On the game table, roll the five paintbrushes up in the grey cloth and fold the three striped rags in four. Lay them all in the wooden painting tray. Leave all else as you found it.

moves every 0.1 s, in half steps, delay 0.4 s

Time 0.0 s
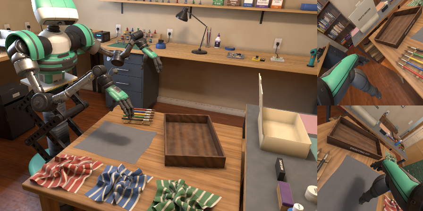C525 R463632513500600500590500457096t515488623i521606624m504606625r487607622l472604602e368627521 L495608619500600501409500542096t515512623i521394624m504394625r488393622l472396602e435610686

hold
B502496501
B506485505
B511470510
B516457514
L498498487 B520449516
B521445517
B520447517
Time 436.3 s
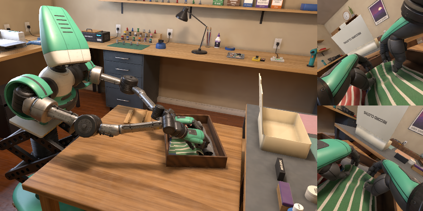C525 R553657480523593527597475504027t515527624i524569625m506570625r490541561l479539556e435627467 L555657501554581476417556503026t515472624i524432625m506432625r490459561l479461556e465624586

R507494498503496497500r500500502 L508494500
R507494496503496497500 L508494500498502499500
R507494496504498495500r500499501 L508494500496504499500
R506496495504498495500 L510494503
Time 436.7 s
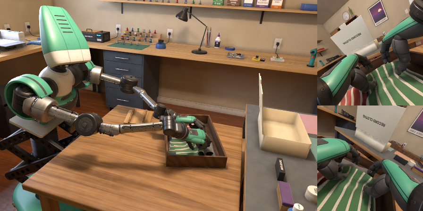C525 R555656480527592530596471504041t515519624i524575625m506575625r490541564l479539559e436625468 L557656501553580473417556504042t515481624i524425625m506425625r490460566l479461560e465623586

R507494498504498495500 L510496503498504499500
R507494498502498494500e507462510 L508494500498504499500
R502494499501498496500e507462510 L508494500
R501496496e502476507 L504494499498502501500
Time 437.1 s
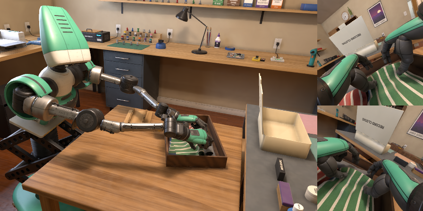C525 R557655479529590532595468506042t515519624i524575625m506575625r490541566l479539559e437621470 L559655501552580470417556504042t515481624i524425625m506425625r490460566l479461560e465623586

Re499492502
hold
hold
hold
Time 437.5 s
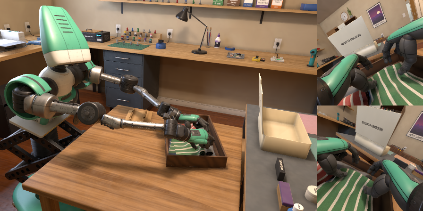C525 R558654479531589535593465507042t515519624i524575625m506575625r490540566l479539559e438614472 L561654501552579468417556506042t515481624i524425625m506425625r490460566l479461560e465622586

hold
hold
R499486498t500494500i500506500m500506500e499498498 L496486501502498501500t500506500i500495500m500495500
R497470495498502501500t500488500i500512500m500512500e492528479 L494472500503496503500t500511500i500489500m500489500
R490452497495502503500t500484500i500516500m500516500 L490454499507496506500t500516500i500484500m500485500
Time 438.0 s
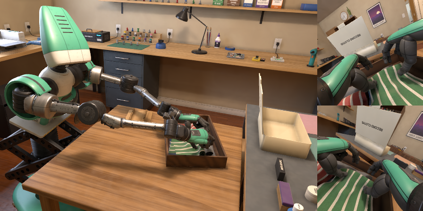C525 R558654479531588535593464507042t515519624i524575625m506575625r490540566l479539559e439613472 L561654501551579467417556506042t515481624i524425625m506425625r490460566l479461560e465622586

R481452501494500505500t500482500i500516500m500517500 L484448499508498509500t500517500i500483500m500483500e507462504
R473444494494502505500t501485500i500515500m500518500 L473444507510500509500t500516500i500486501m500483500
R459446490492502506500t500485499i500511500m500515500 L461448518511502512500t500515499i500488500m500485500
R445456488491502508500 L453456524511506514500i500493499
R439466488491502510500t500495499i500504499 L450464527511510514500i500495499
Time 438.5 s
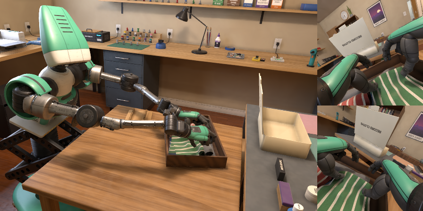C525 R557649478530590533594466507064t515508624i524587625m506586625r490540566l479539559e437618468 L560649501550581470416554505062t515491624i524414625m506414625r490460566l479461560e465619586

R437472488491502510500 L450472527511512512500
R437472486491500510500 L450476527511510512500t500501500e498474543
R436472485493500510500 L452474528509510511500
R436472485493500508500 L450474527509510513500
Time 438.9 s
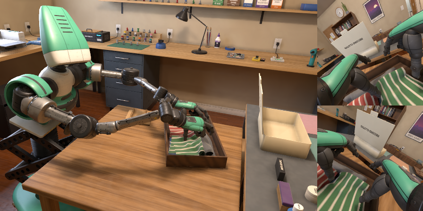C525 R549638476527592527595470507096t515489623i524603625m506606625r490540566l479539559e433625458 L552638504543587475412546510096t515511623i524397625m506395626r490460566l479461560e466612592

R437472486491502508500e474500461 L450474527509510513500
R437472486491502510500 L450476527511510512500
R436474485493500510500 L447474531511512512500
R436476485493500510500 L445476532509512513500
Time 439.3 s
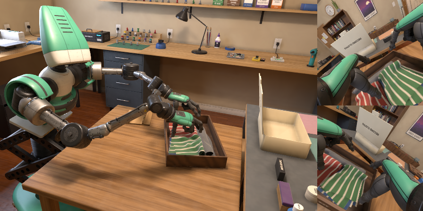C525 R538634473522595521597476507096t515488623i524605624m506606625r490540566l479539559e427629449 L543634509535591479410539519096t515512623i524396625m506394625r490460566l479461560e466607602

R435478487493502508500 L444480534507510510500e488482540
R432480489493502508500 L442484533508510509500
R431486488496504507500 L442488533506510508500
R432488489496504507500 L445488532504510507500
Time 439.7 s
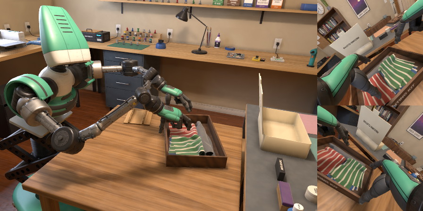C525 R524629470517598515598482507096t515488623i524605624m506606625r490540566l479539559e422629441 L532629515526595483409530528096t515512623i524396625m506394625r490460566l479461560e464604609

R432490489496504507500 L447492531505510506500
R434488489496502507500 L450492529505508506500
R438488490498502508500 L455492526505508506500
R446490491498502508500 L460492524505506506500
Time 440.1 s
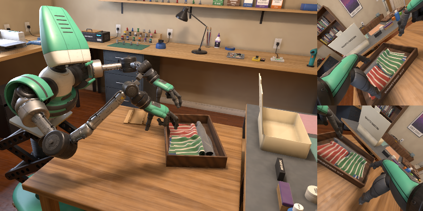C525 R508625467511599509599488505096t515488623i524605624m506606625r490540566l479539559e416630435 L518625522518597486410522537096t515512623i524396625m506394625r490460566l479461560e462601618

R454492493498502506500 L465494521503506503500e488492521
R462494493497502503500 L470496516503506503500e488490519
R470494495499502504500 L478496512503504503500
R478494496 L483496510501502502500
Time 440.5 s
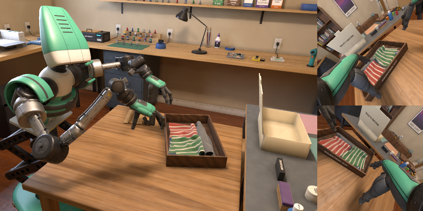C525 R494623465507600506600493502096t515488623i524605624m506606625r490540566l479539559e410631430 L508623529514598488412518543096t515512623i524396625m506394625r490460566l479461560e458601625

R488498499499500502500 L490500505
hold
hold
hold
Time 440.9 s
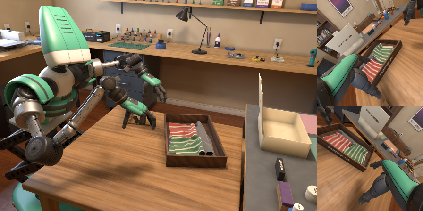C525 R486622463504600504600496500096t515488623i524605624m506606625r490540566l479539559e406631427 L501622532511599490413515547096t515512623i524396625m506394625r490460566l479461560e456600629

Ri499500500r500500501
Rr500498512l501499504
Ri498500500m499500500r498512541l501501526
Ri498500500m498500500r497539553l497524546
